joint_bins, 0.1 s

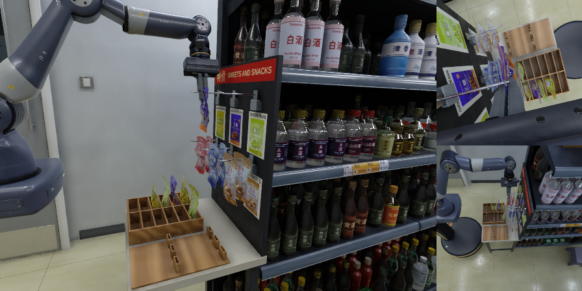R joints -5 42 48 -16 92 -86, 615 -13 1189, 0 -28 -96, -100 -1 0, 2. Torso joints 583. Camera 370 -759 1203, 37 90 -22, 93 -37 3

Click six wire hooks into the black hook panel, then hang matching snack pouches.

128 128 128 128 128 128 0 128
